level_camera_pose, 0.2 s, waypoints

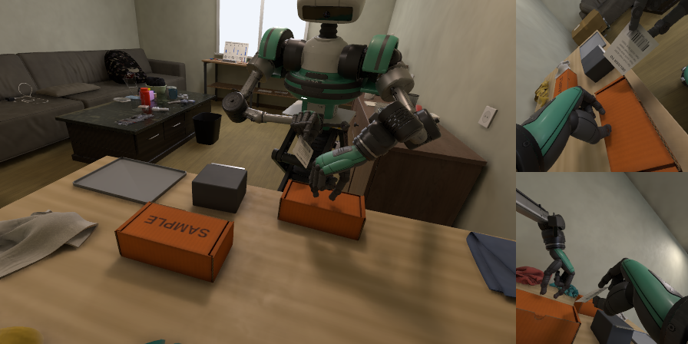R 156 250 688, -29 44 -85, -28 -89 -36, 9, tips 15 29 124, 15 62 125, 7 43 74, -10 40 66, -21 39 60. L 184 320 523, 0 100 0, 98 0 -21, 11, tips 15 -28 124, 15 -66 125, 6 -44 74, -10 -40 66, -21 -39 59. Base. Camera 412, 4 46 88, 100 -8 0
R539563422471544415472411464009t500500500i500500500m500500500r500500500l500500500 L546580381500600500598500479011t500500500i500500500m500500500r500500500l500500500 B500500500

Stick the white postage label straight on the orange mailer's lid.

R539563422471544415472411464007i501495500r500501500 L550578380
